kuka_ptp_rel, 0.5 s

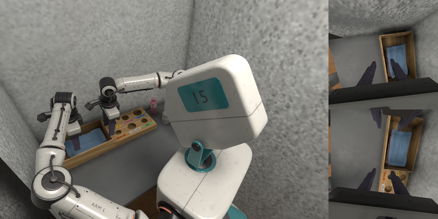R joints 120 4 -106 65 -63 85 -14, 537 11 982, 16 4 -99, 94 -31 14, 54. L joints 117 23 -104 67 106 -92 -66, 585 164 983, 16 4 -99, 94 -31 14, 54. Torso joints 241. Base. Camera -34 363 1666, 43 -61 -66, -79 -61 4

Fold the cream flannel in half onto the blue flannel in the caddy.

R: PTP_REL {A1 -0.01, A2 0.08, A3 0.00, A4 0.06, A5 0.00, A6 -0.03, A7 -0.02}
L: PTP_REL {A1 -0.01, A2 -0.09, A3 -0.01, A4 -0.07, A5 0.00, A6 -0.02, A7 0.01}
SET_base({forward 0.0, left 0.1, turn_left -2.26})
